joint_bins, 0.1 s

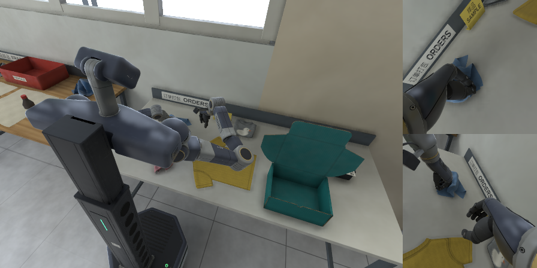R joints 58 70 -73 99 75 -72 -5, 513 -196 153, 0 0 -100, 77 64 0, 34, tips 15 22 124, 21 71 125, 4 72 125, -13 72 122, -28 74 109. L joints 25 49 -78 90 26 -69 39, 527 14 16, 0 0 -100, -94 35 0, 0, tips 17 -42 126, 22 -49 125, 7 -50 126, -12 -47 122, -28 -49 110. Torso joints 544. Base. Camera -417 -473 923, 72 22 -66, 33 -94 4

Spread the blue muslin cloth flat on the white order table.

128 128 128 128 128 128 128 91 128 128 128 128 128 128 128 128 128 128 128 128 128 128 128 128 128 128 128 128 128 128 0 128 128 128 128 128 128 128 128 128 128 128 128 128 128 128 128 128 128 128
